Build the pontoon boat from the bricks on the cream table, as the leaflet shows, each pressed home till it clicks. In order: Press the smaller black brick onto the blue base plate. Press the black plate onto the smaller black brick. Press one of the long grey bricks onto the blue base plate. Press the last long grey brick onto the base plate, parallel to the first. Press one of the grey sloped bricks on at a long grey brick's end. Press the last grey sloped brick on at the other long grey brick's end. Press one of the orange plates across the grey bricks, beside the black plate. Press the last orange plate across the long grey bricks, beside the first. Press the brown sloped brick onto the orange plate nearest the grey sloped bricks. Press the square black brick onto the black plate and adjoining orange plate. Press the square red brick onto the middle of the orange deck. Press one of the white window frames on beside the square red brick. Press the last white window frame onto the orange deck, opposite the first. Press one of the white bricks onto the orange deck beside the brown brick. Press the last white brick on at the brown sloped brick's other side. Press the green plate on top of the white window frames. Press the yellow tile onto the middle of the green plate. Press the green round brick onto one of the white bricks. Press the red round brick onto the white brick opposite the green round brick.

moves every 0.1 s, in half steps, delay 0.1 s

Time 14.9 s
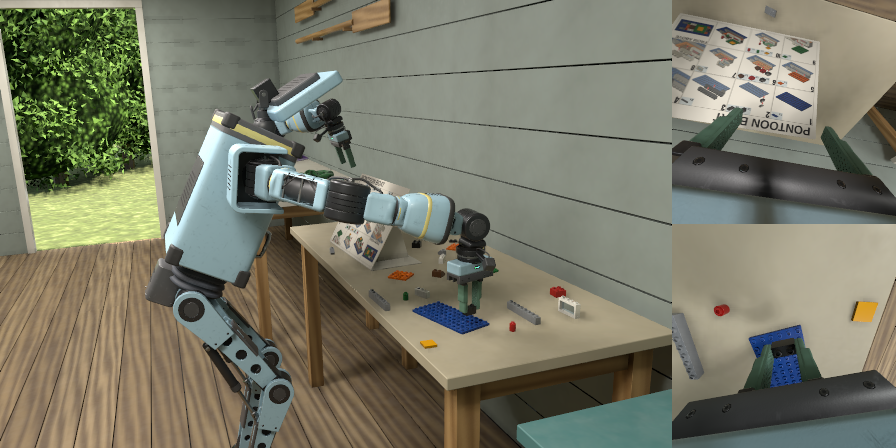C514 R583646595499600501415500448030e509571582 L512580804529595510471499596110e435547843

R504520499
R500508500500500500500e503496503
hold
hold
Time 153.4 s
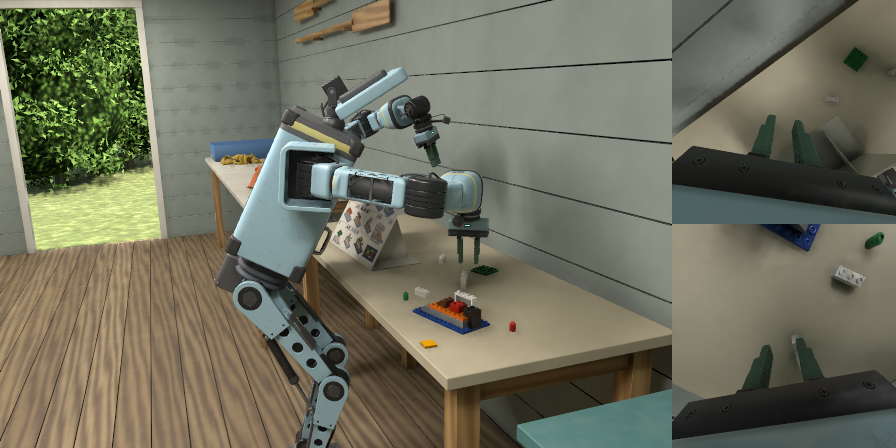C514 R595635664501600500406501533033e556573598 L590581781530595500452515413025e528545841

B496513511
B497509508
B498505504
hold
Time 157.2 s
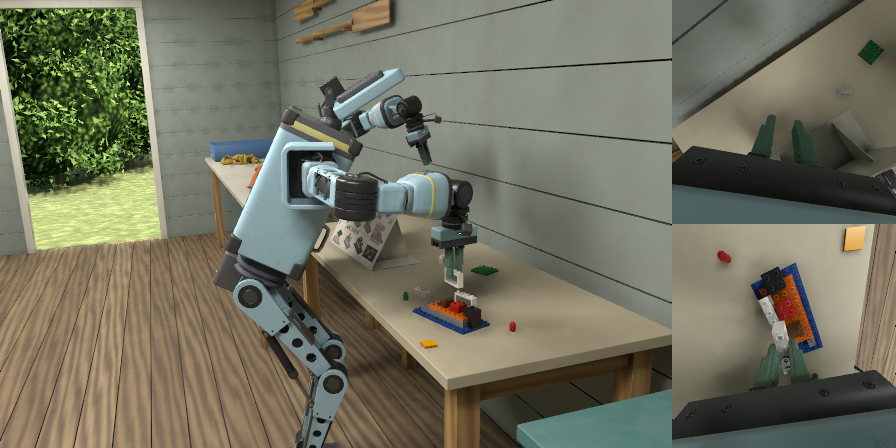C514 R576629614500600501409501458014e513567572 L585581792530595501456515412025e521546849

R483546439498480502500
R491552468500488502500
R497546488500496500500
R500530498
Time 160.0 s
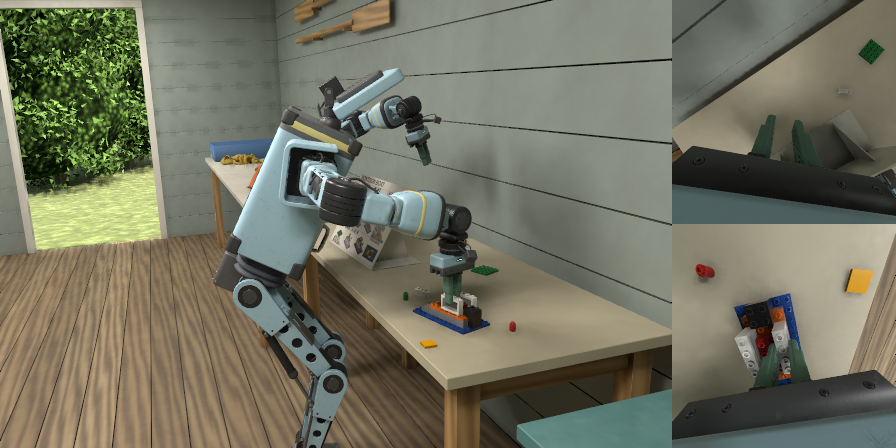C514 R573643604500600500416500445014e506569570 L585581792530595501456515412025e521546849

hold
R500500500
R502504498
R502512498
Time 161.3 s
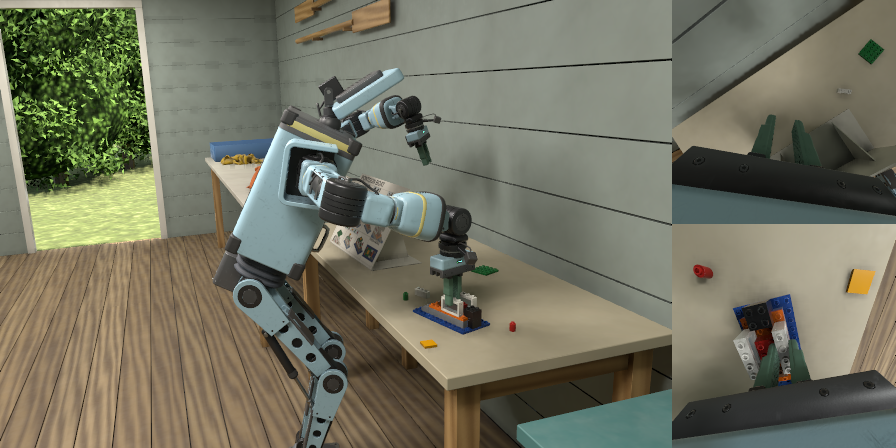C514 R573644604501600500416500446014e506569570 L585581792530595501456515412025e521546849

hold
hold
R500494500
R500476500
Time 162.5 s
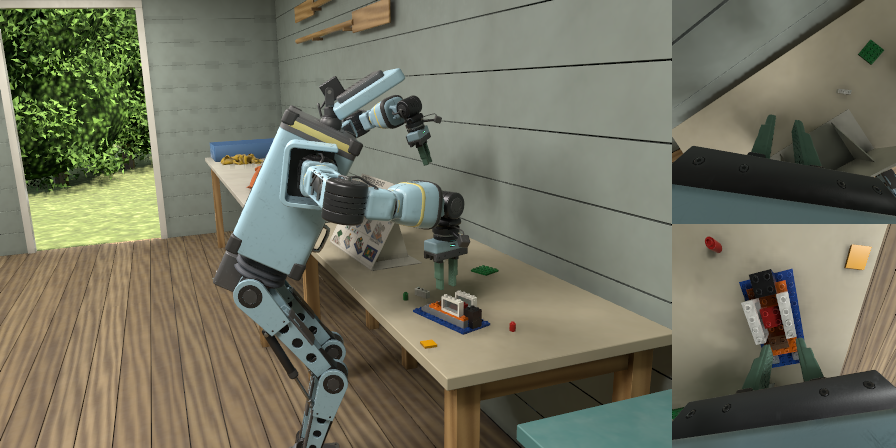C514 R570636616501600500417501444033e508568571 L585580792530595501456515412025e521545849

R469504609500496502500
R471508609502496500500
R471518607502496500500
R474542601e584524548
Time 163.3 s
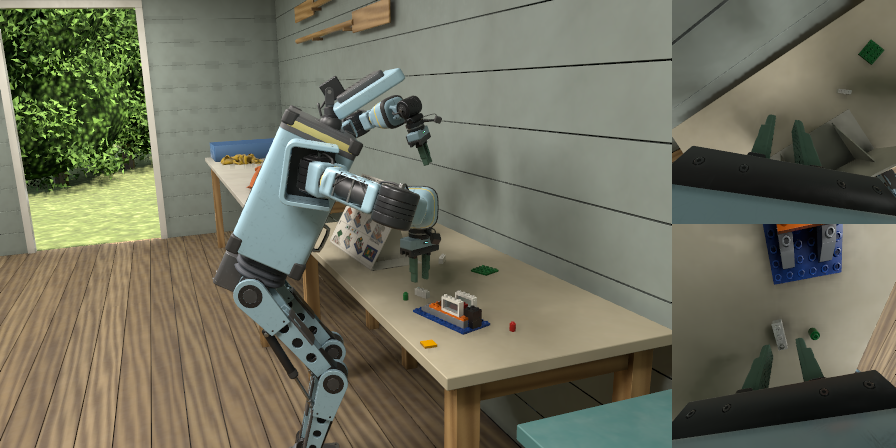C514 R559647658500600499420499440033e537577585 L585581792530595501456515412025e521545849

R498504504
R500500500502500500500
hold
hold
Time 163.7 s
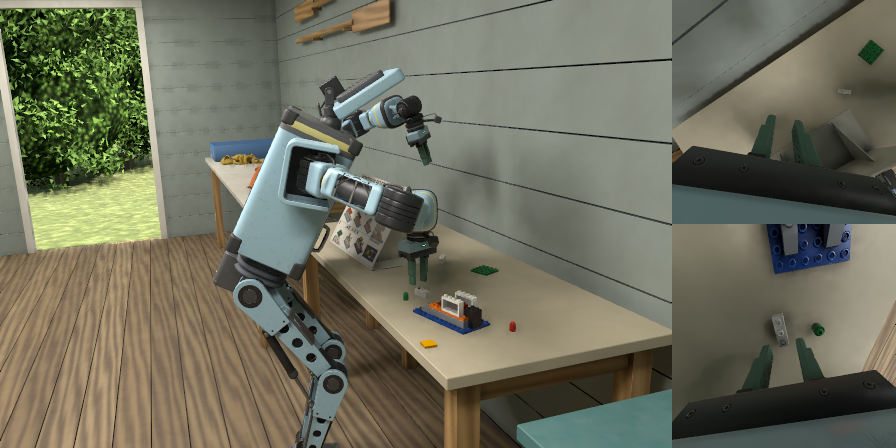C514 R558648660500600500420500440033e538578587 L585581792530595501456515412025e521545849

hold
hold
R500510498
R500518498500502500500
R502526498500504500500
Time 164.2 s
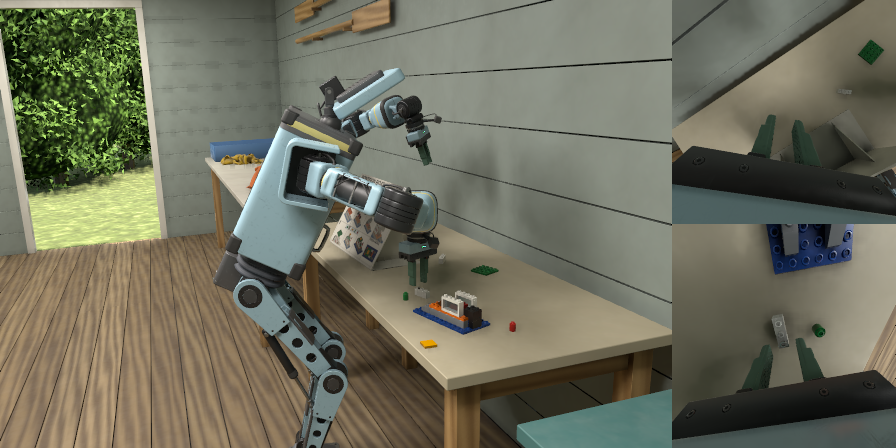C514 R558650660500600500420500440033e538578586 L585581792530595501456515412025e521545849

R504526498500504500483
R502520498
R500510500
hold
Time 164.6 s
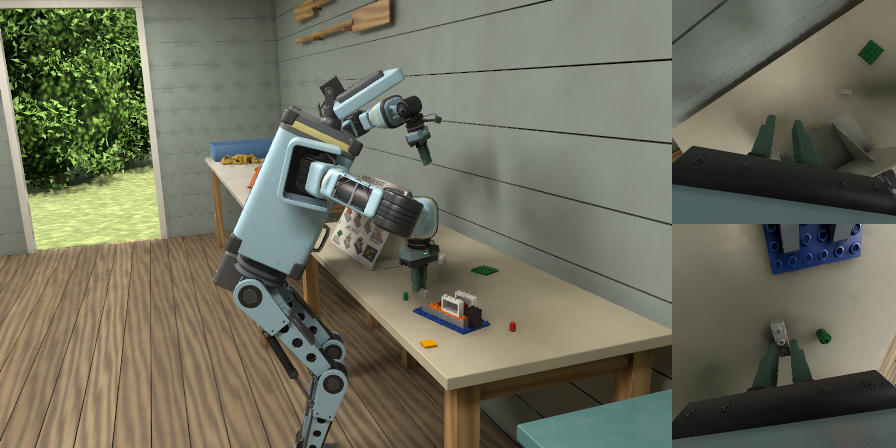C514 R559654659500600500419500442016e538580587 L585581792530595501456515412025e521545849

hold
R500500500500500500484
hold
hold
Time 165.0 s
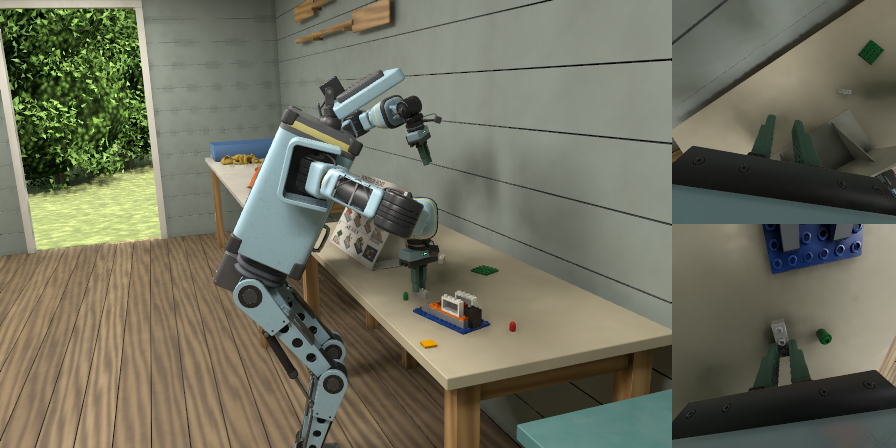C514 R559654659500600500419500442014e538581587 L585581792530595501456515412025e521545849

hold
R501470488
R503438470
R507422438500502500500
R508424408500504500500
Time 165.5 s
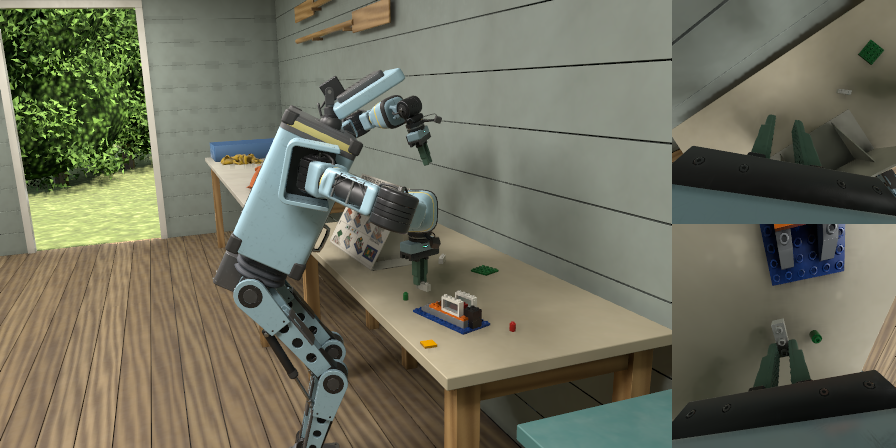C514 R559646655500600500419500442014e535577584 L585581792530595501456515412025e521545849

R509448390500504500500
R509476384500504502500
R511500388
R510516400500504500500
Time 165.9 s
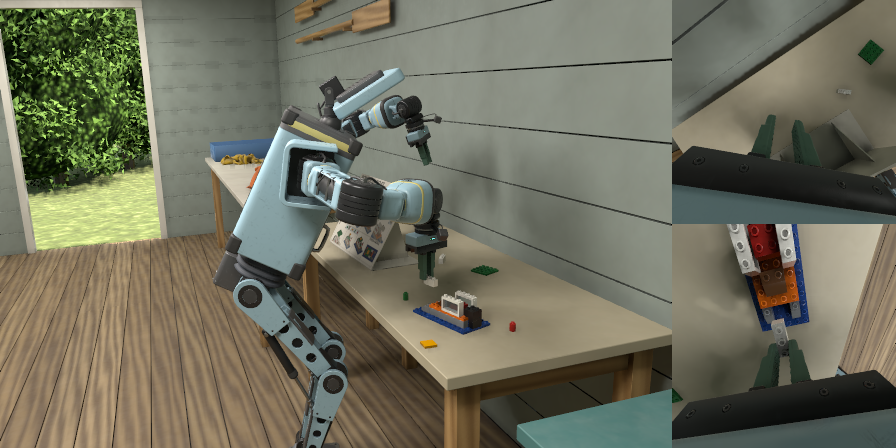C514 R561637632500600501417500444014e515570573 L585581792530595501456515412025e521545849

R507532430
R504540462
R501532486
R500518496498500500500
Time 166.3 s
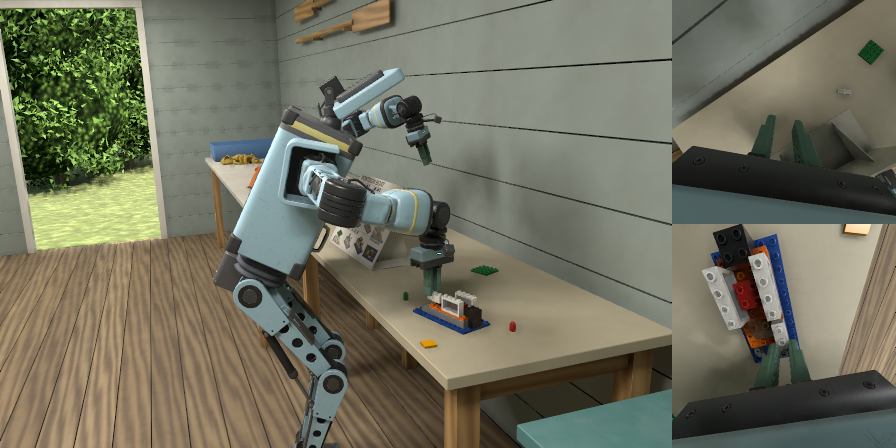C514 R562644619500600501416500446014e505569570 L585581792530595501456515412025e521545849

hold
hold
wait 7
R504502498
R508504496
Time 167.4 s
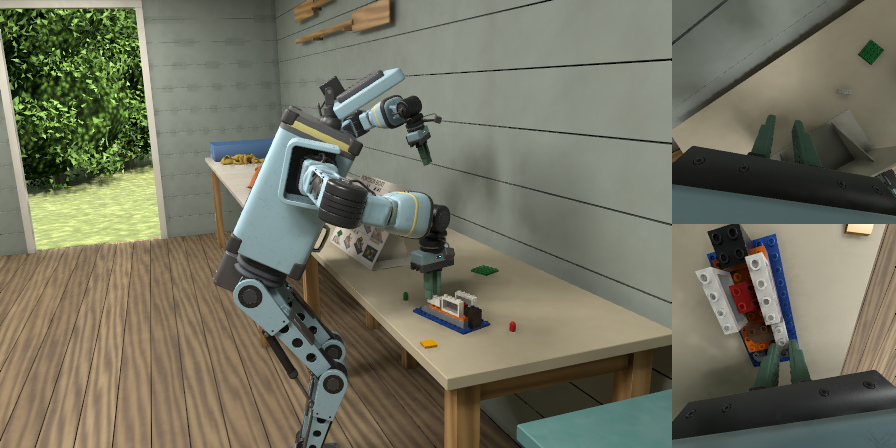C514 R563645619500600500416500446014e505570570 L585581792530595501456515412025e521545849

R506504498
R502506500
R500512500
R498516500
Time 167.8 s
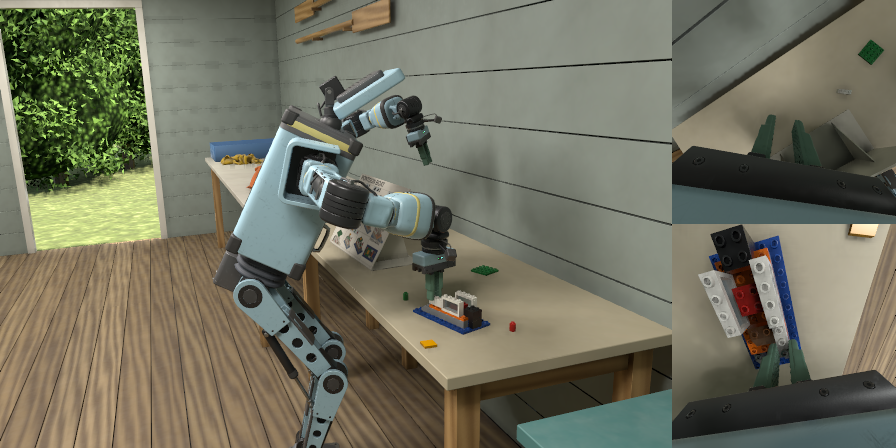C514 R564646618500600500416500446014e506570571 L585581792530595501456515412025e521545849

R498520498
R498522498
hold
hold
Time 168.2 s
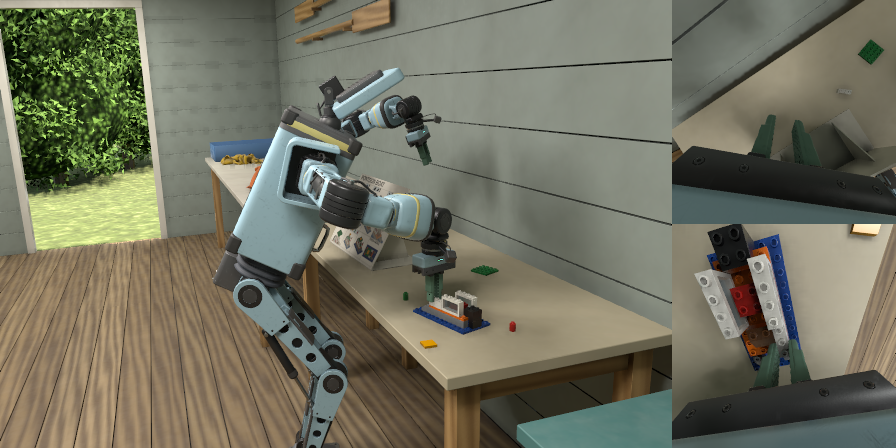C514 R564647618500600500416500446014e506570571 L585581792530595501456515412025e521545849

hold
R498512500
R500504500500500500510
R500502500
hold
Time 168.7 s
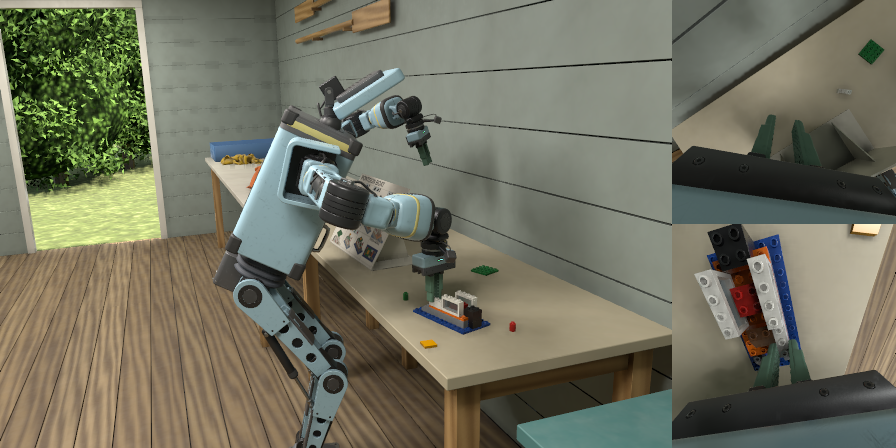C514 R564647618500600500416500446018e506570571 L585581792530595501456515412025e521546849

hold
R500496500
R500478500
R502462502500500500509
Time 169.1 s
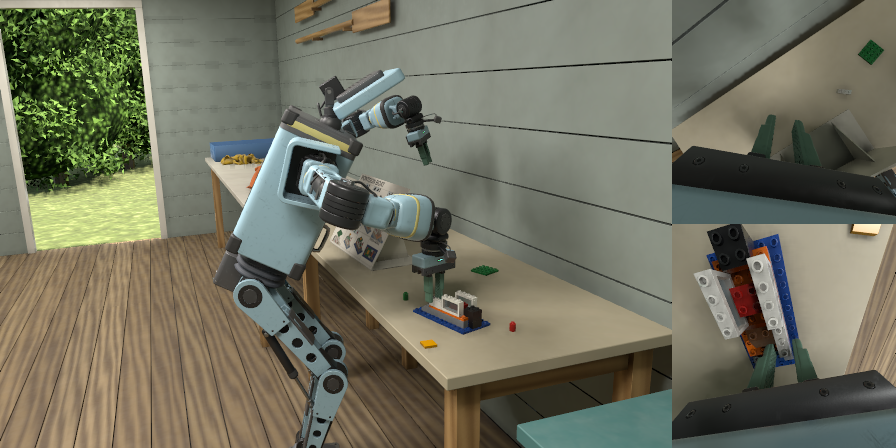C514 R564646618500600500416500446024e506570571 L585581792530595501456515412025e521545849

R503468516500504500500
R506486536500508500500e528496505
R515498571500514500500
R524500599500522500500
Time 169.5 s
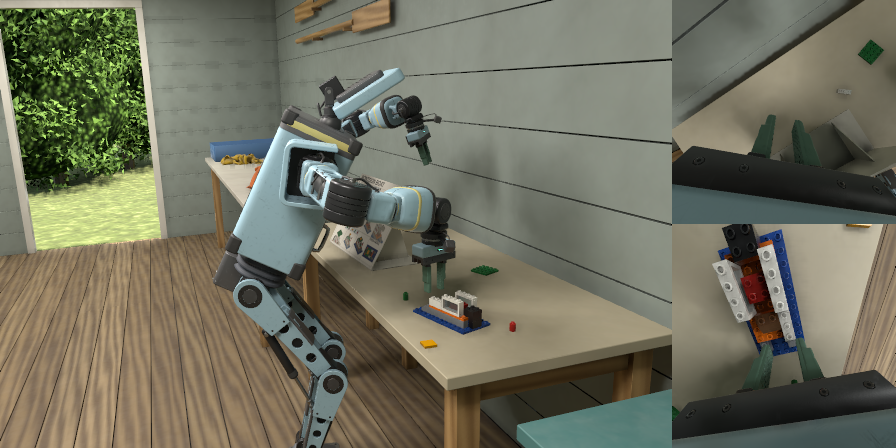C514 R565641624501600500414501449033e508569571 L585580792530595501456515412025e521545849

R525502617500526502500
R527500619500526500500e612514557
R527500621500526500500e609512567
R527500621500526500500e603514574
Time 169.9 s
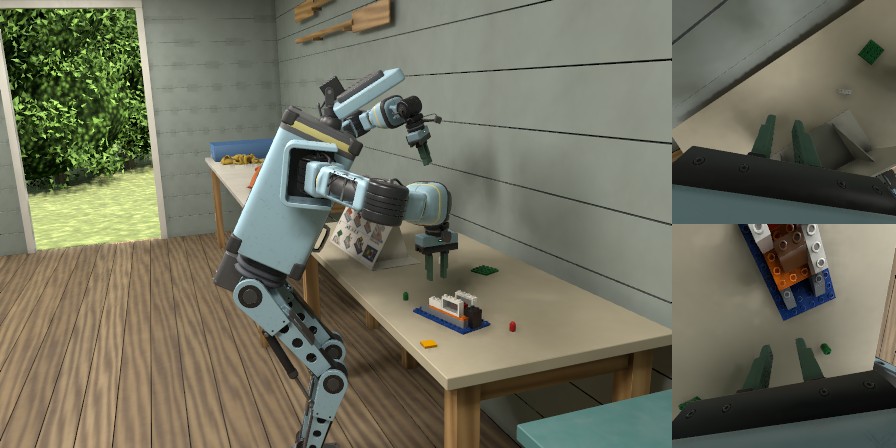C514 R570641648500600500406500466033e530572580 L585581792530595501456515412025e521545849

R527500621502526500500e596516586
R527500621502528500500e588516594
R527498621500528500500e580514599
R525500621500526500500e570514603
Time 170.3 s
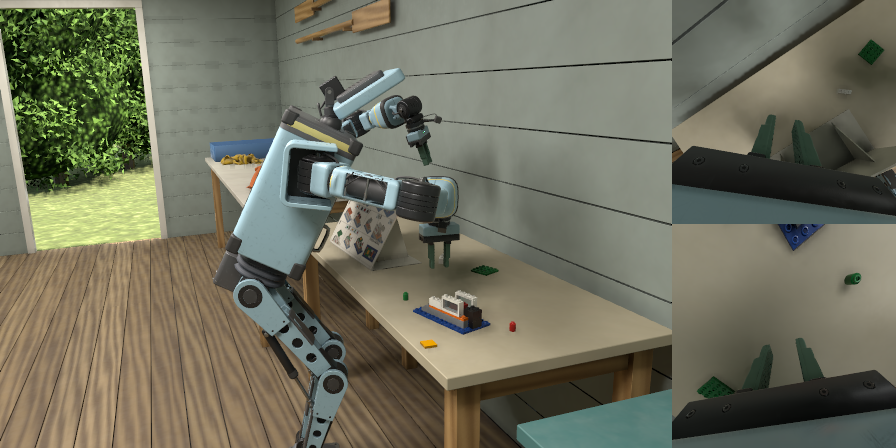C514 R576641675500600500401500485033e551575598 L585580792530595501456515412025e521545849

R525502621500526498500e560514607
R527500619500526498500e549512610
R527500619500526500500e541510614
R527500621502526500500e533506617
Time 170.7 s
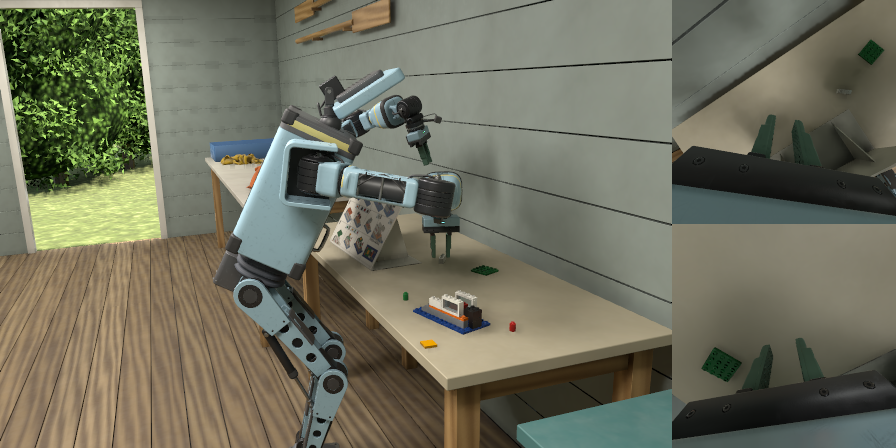C514 R581641701500600499400500505033e565578622 L585581792530595501456515412025e521545849

R527500621502526498500e523508617
R527502619500526498500
R525518617500526498500
R525532609500524498500
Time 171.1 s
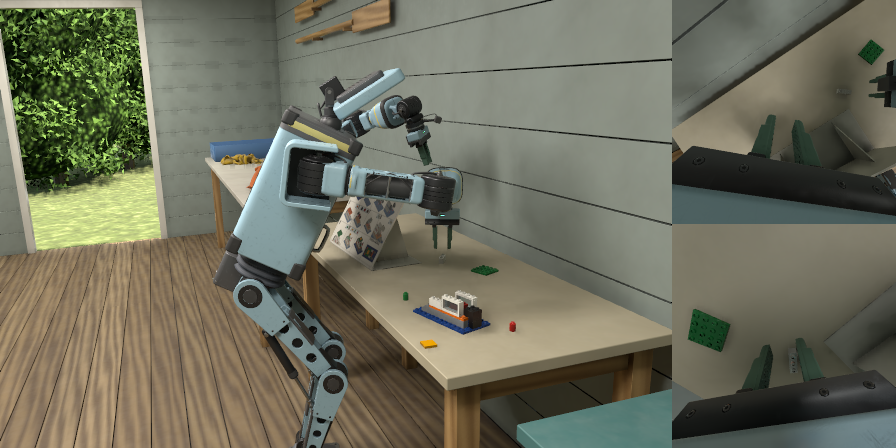C514 R587641727499600499403500525033e570580648 L585581792530595501456515412025e521546849

R519538577500516498500
R512532545502508498500
R507518516502504498500
hold
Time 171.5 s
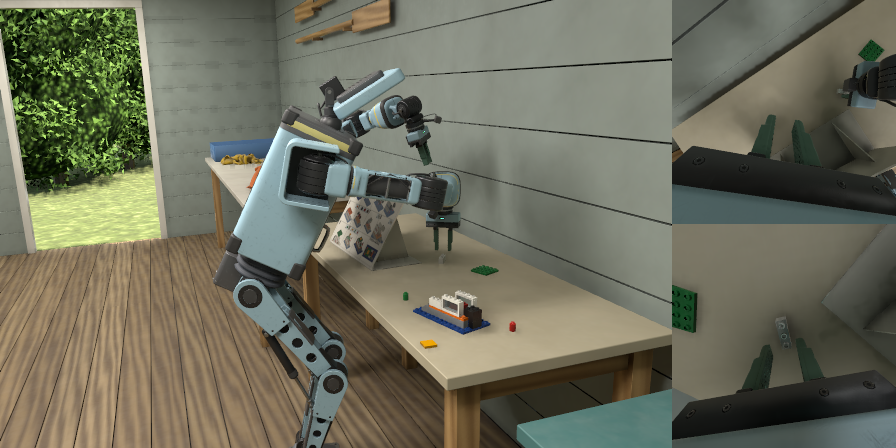C514 R590648742500600500406500535033e568584668 L585581792530595501456515412025e521546849

hold
R500500500
hold
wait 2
R498510502
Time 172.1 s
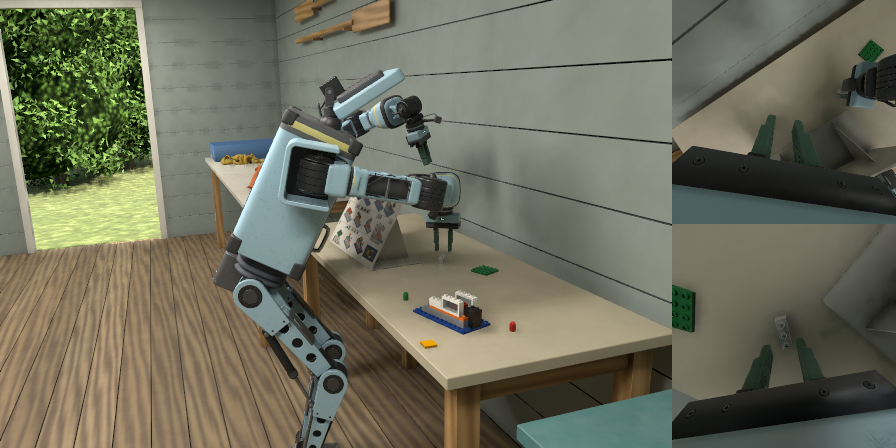C514 R590648742500600500406500535033e568584668 L585581792530595501456515412025e521546849

R498520502
R496526502
R498526502500500500483
R498520502
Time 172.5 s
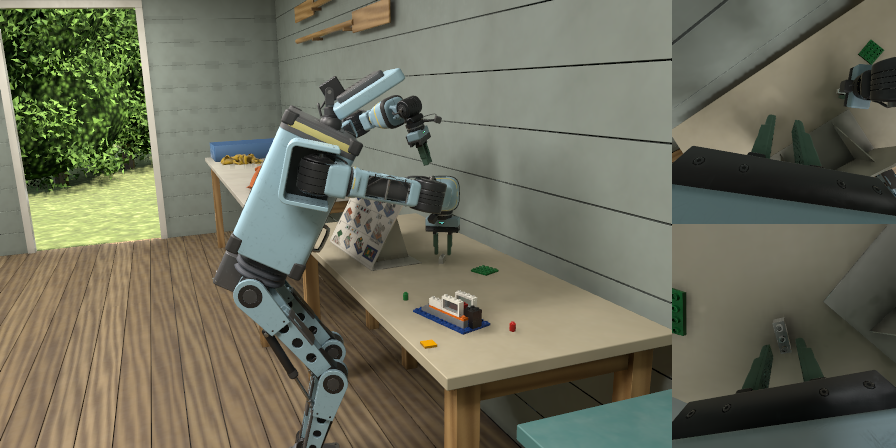C514 R589653742500600500406500535032e567586669 L585581792530595501456515412025e521546849

R498512502
R500504500
hold
R502500500500500500484
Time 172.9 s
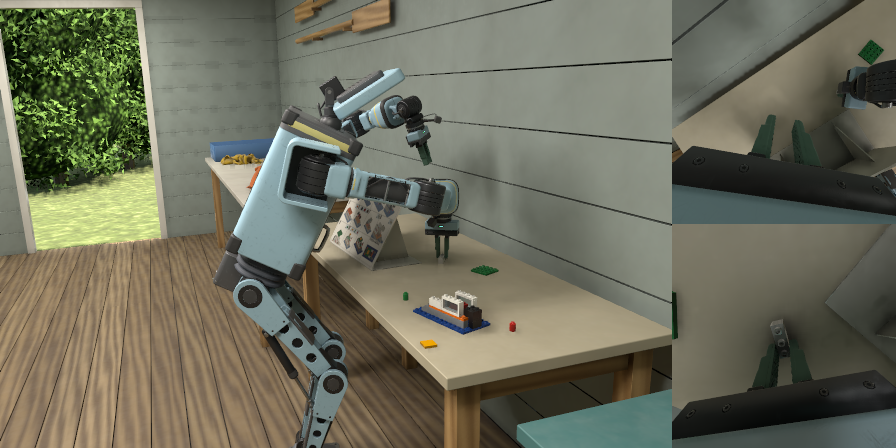C514 R589655742500600500406500535016e566588669 L585581792530595501456515412025e521546849

R500500500
hold
hold
hold
R499466486500496500500
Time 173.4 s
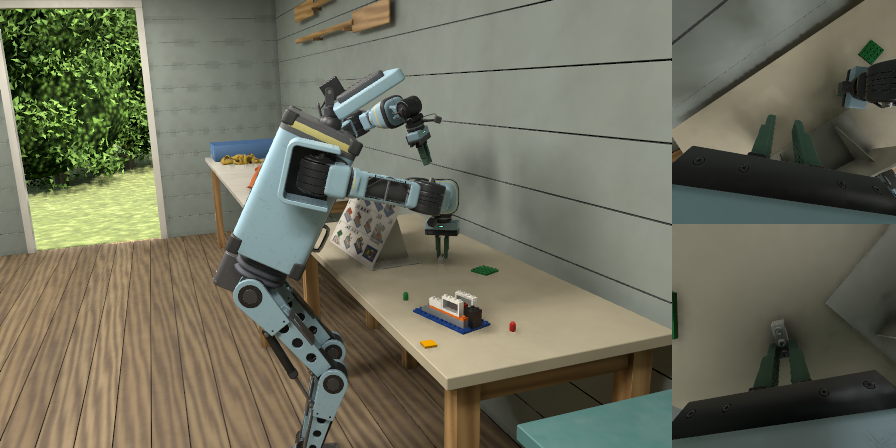C514 R589655742500600500406500535014e566588669 L585581792530595501456515412025e521546849

R496434464500492500500
R491432428500484500500
R484454395500476502500
R483476377500472502500
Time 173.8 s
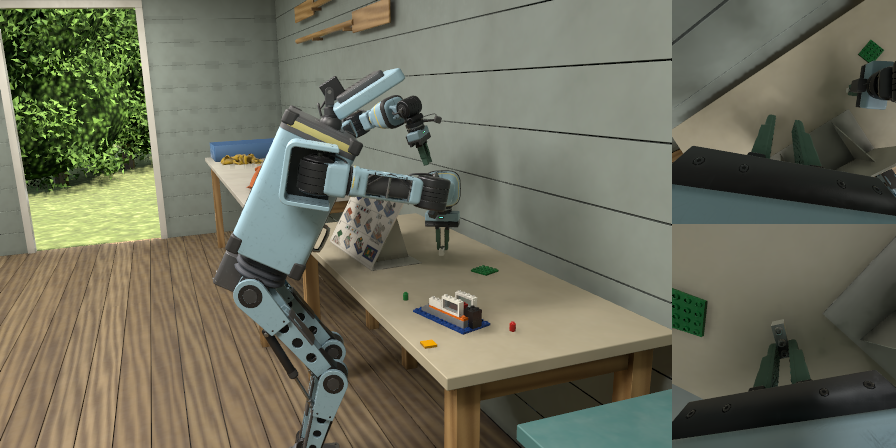C514 R588645734501600500404501529014e569582659 L585581792530595501456515412025e521546849

R481492371500470502500
R481500371498470502500
R481500371498470502500
R481502371498470502500
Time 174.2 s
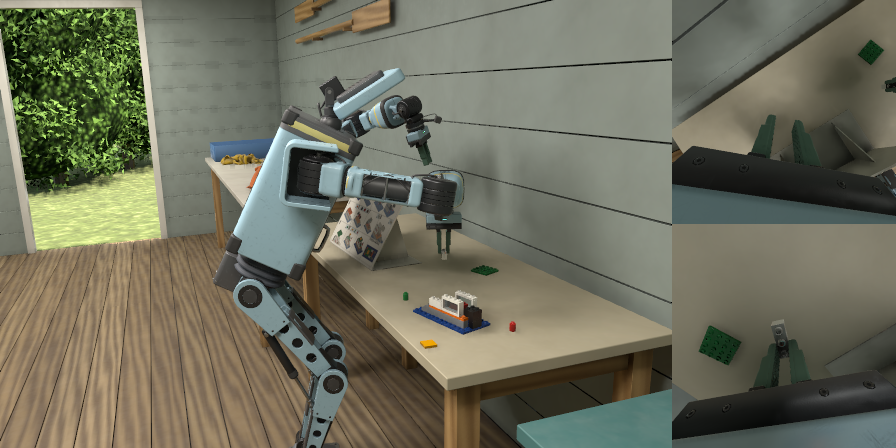C514 R585641707501600500400501508014e568580632 L585581792530595501456515412025e521546849

R481502371500470502500e451482386
R481500371500472502500
R483500373500472500500
R483502373500470500500
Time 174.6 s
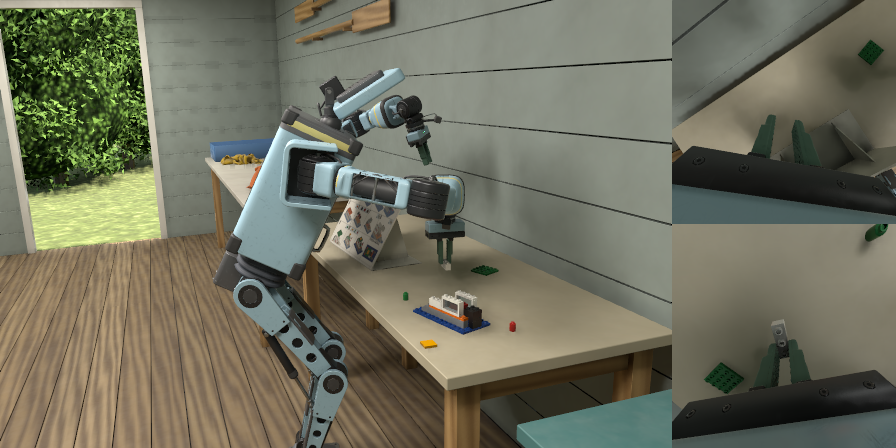C514 R581641680500600500401500486014e557576607 L585581792530595501456515412025e521545849

R481500371498470500500
R481500373498470500500
R481500373500470502500
R483500375500472502500e407480438
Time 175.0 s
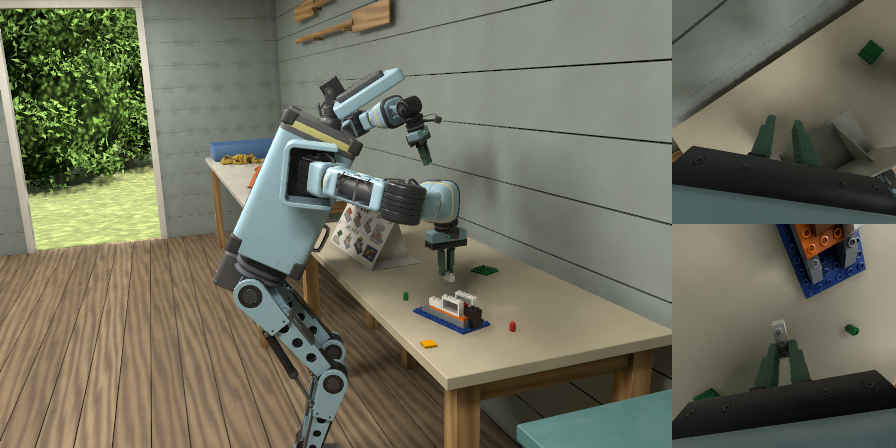C514 R577641652501600500407501465014e539574586 L585581792530595501456515412025e521545849

R485502385500474500500e412482450
R490510415498480500500e439492469
R492518448498488500500e465500485
R497516478e488500496
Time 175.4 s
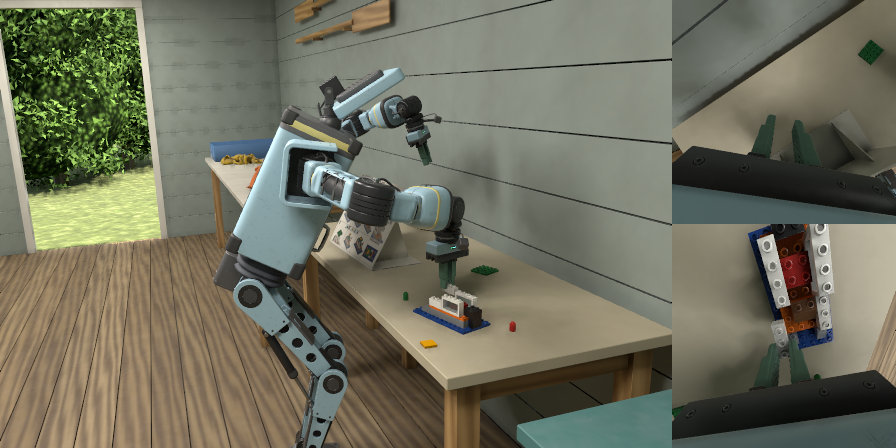C514 R574642629500600500415500448014e520571575 L585581791530595501456515412025e521545849

R500510494500498500500
R502506500
hold
R500500502
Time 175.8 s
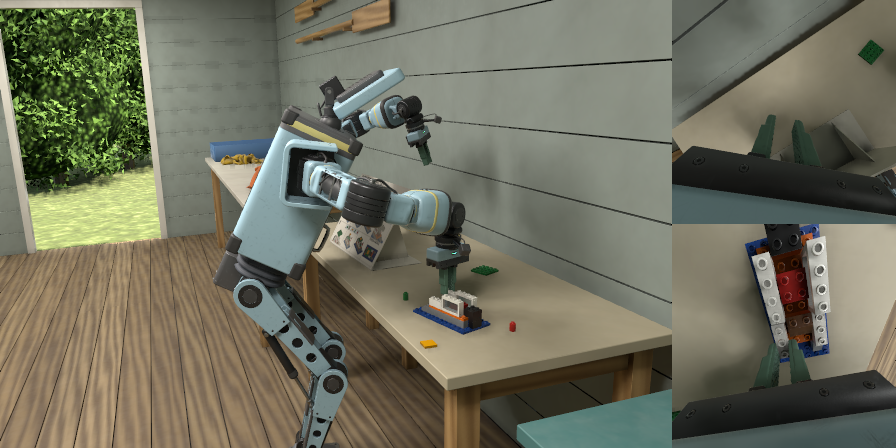C514 R574645626500600500416500446014e519571575 L585581792530595501456515412025e521545849

hold
hold
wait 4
R498502496
R498504492
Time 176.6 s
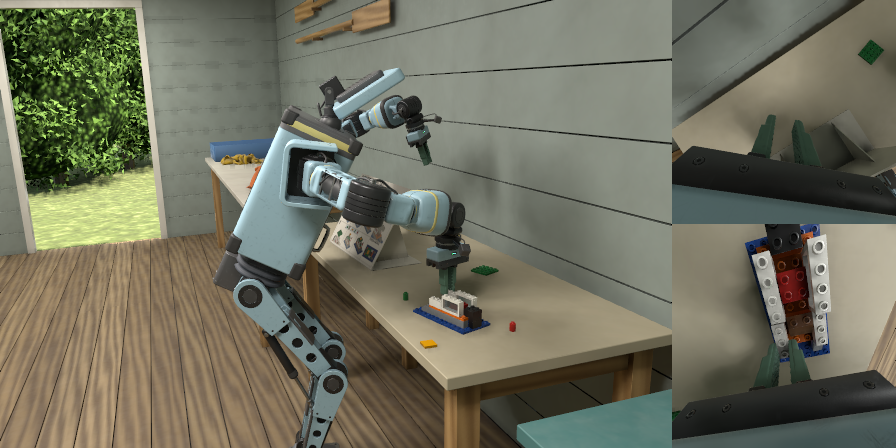C514 R574645626500600500416500446014e519571575 L585581792530595501456515412025e521545849

R498504494
R500506498
R500510500
R500516500
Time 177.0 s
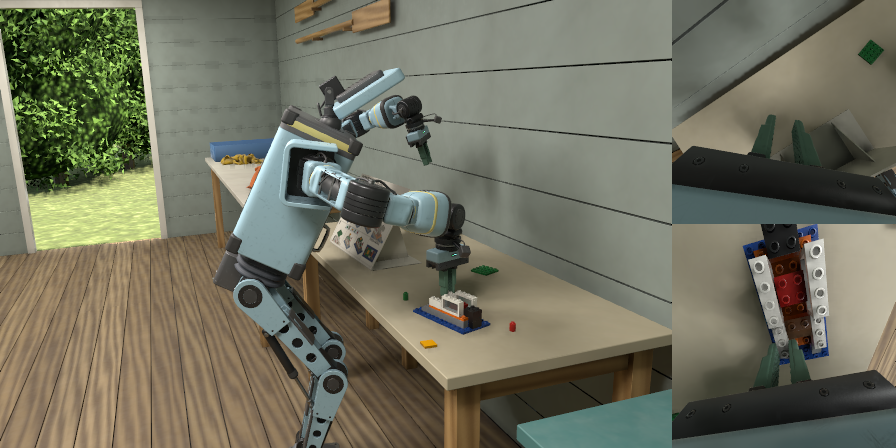C514 R574646625500600500416500446014e518571574 L585581792530595501456515412025e521545849

R500520500
R500522500
hold
R498522500
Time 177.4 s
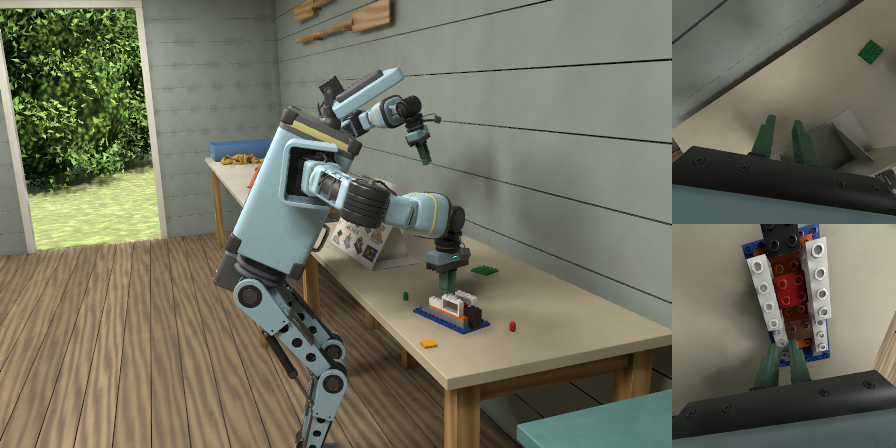C514 R574647625500600500416500446014e519571575 L585580792530595501456515412025e521545849

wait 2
R500512500
R500504500500500500510
R500502500
hold
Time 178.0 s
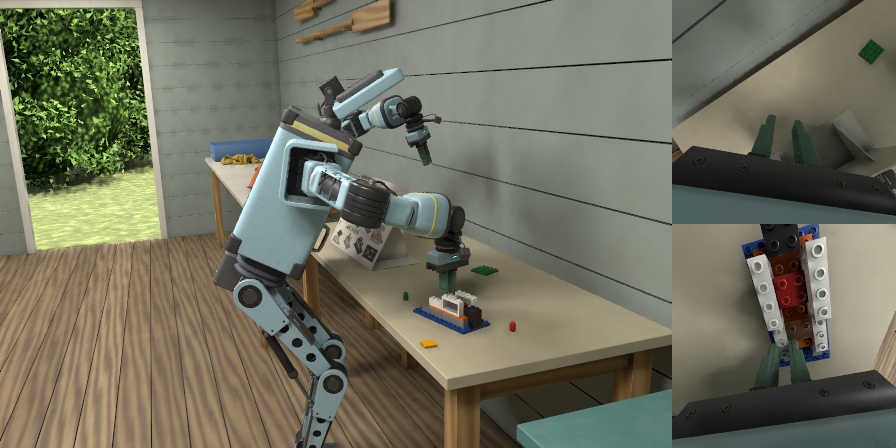C514 R574647625500600500416500446020e519572575 L585581792530595501456515412025e521545849

hold
R500496500
R500478500
R500458502500500500540
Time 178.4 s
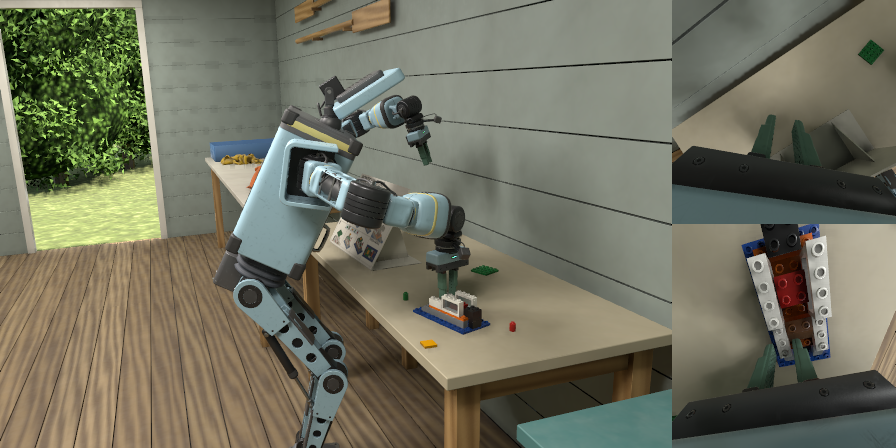C514 R574647625500600500416500446024e518572575 L585581792530595501456515412025e521545849

R504466506500502500540
R509484514500508500540
R526496545500524500535
R543500576500540500500
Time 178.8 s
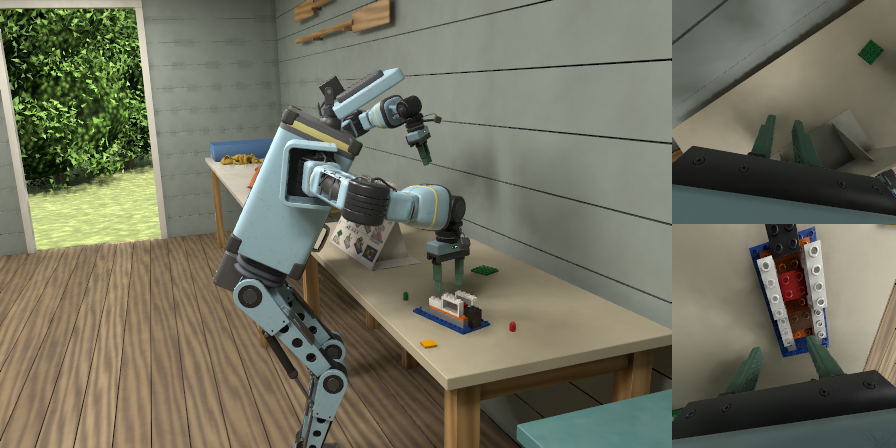C514 R575641627501600500413500450069e519570575 L585580792530595501456515412025e521545849

R554502598500550500500e598506554
R558500607500554500500e601506566
R559498609500556500500
R559500609500556500500
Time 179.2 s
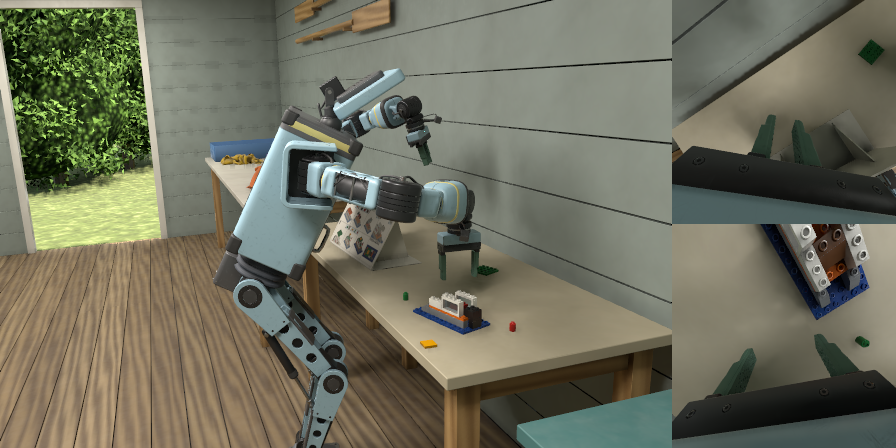C514 R587641649500600499401500485082e538572586 L585581792530595501456515412025e521546849

R559502609500556500500
R559500611502556498500
R559500609500556498500
R560500607500556498500
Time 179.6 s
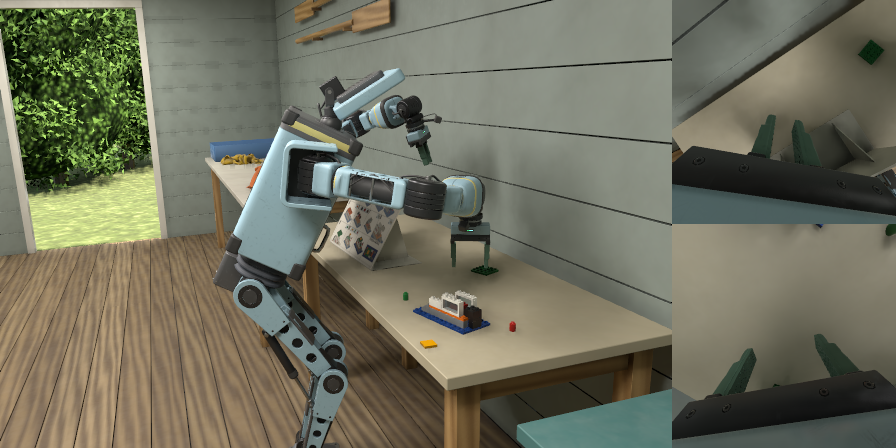C514 R599641672500600500404500526082e556575605 L585581792530595501456515412025e521546849

R559500609500556498500e549502610
R560504607500556498500
R560520605500554498500
R554540598500550498500
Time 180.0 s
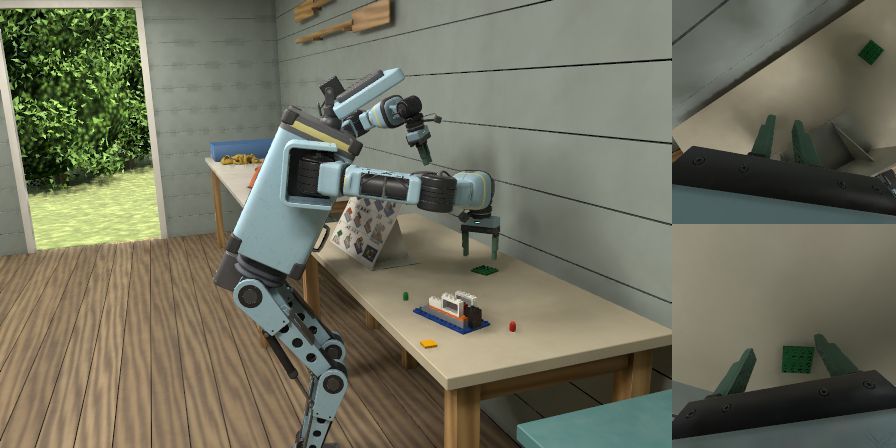C514 R612641696500600499423500563082e567577629 L585581792530595501456515412025e521545849

R539542570500536498500
R524534539502522498500
R511518514
R504506504500502498500
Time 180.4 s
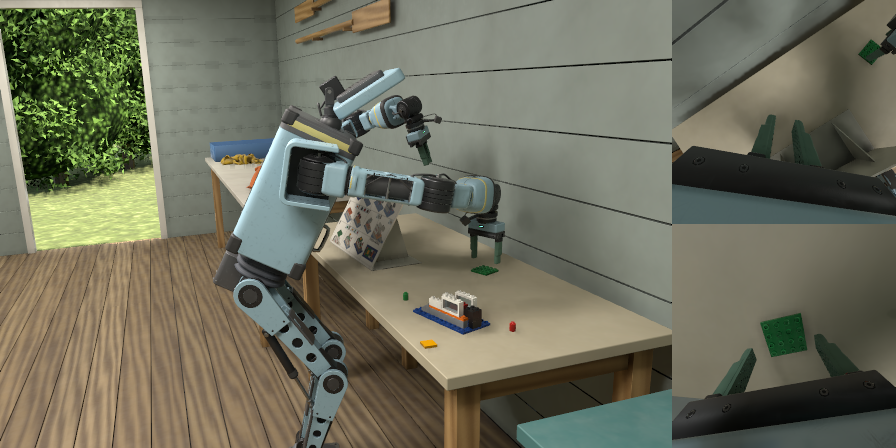C514 R619649709499600500440500580082e570582650 L585581792530595501456515412025e521545849

hold
hold
hold
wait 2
R498512498
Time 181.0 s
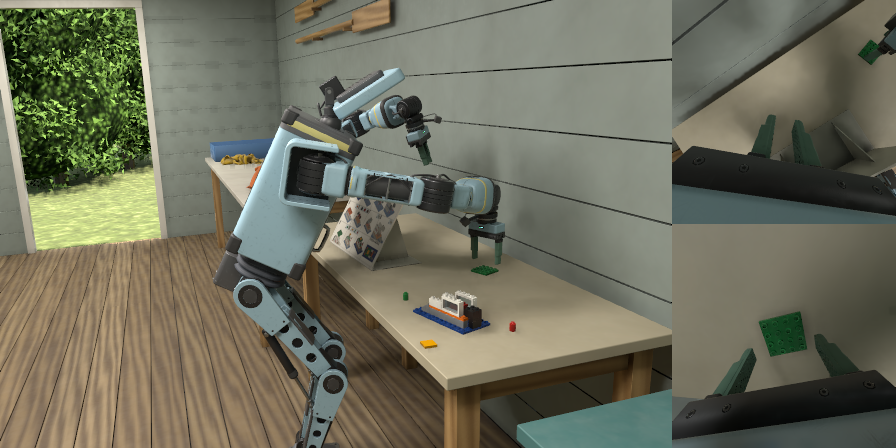C514 R619649709500600500440500580082e570582651 L585581792530595501456515412025e521545849

R496526498
R494536498500498500500
R496534500
R496526500
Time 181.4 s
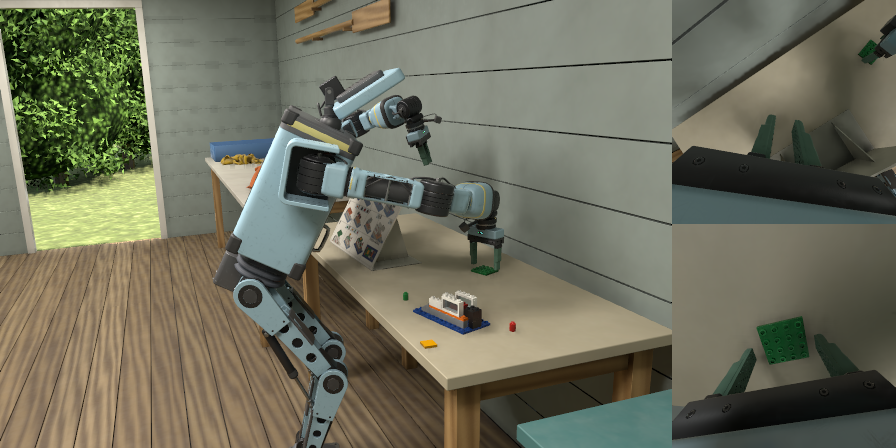C514 R618655709500600500439500579082e569584651 L585581792530595501456515412025e521545849

R498514500
hold
hold
R502500500500500500460
